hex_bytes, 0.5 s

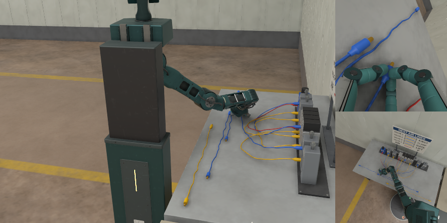R 378 853 1893, 26 56 79, 91 -41 -1, 6, tips 0 -15 151, 3 2 146, -13 8 151. Base. Camera 874, -1 40 91, 100 4 0

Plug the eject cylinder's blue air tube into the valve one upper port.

8F49A358451F68EA21FFF8007E58158268108187D980D81C800800800
